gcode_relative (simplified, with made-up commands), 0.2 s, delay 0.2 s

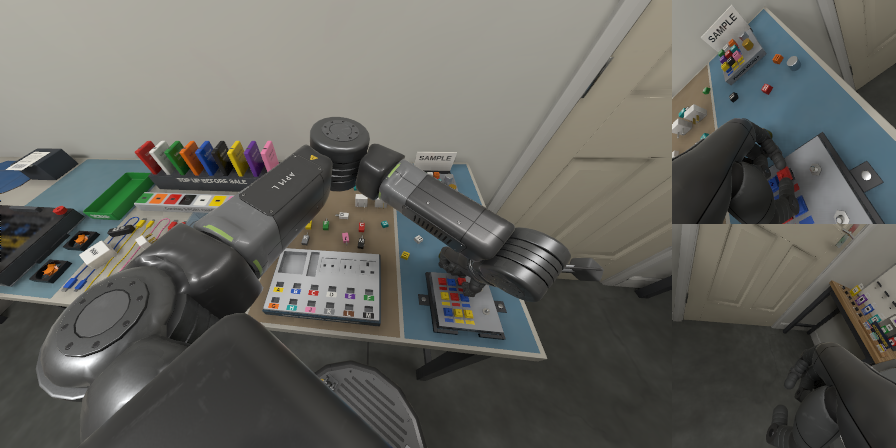R 360 -458 122, 0 0 -100, 98 -20 0, 10, tips 18 29 107, 18 65 108, 7 43 74, -10 40 66, -21 39 59. L 422 -18 23, -14 -8 -99, -85 -51 16, 4, tips 17 -33 107, 18 -58 108, 7 -44 66, -10 -41 59, -22 -40 54. Base. Head 37 46. Camera 111 46 500, 47 42 -77, 60 -80 -7

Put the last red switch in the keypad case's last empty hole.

T1 G91 G1 X0.0 Y0.0 Z0.0 A0.0 B0.0 C0.0 S10.7
T2 G91 G1 X-0.3 Y0.0 Z-0.8 A0.0 B0.0 C0.0 S0.5
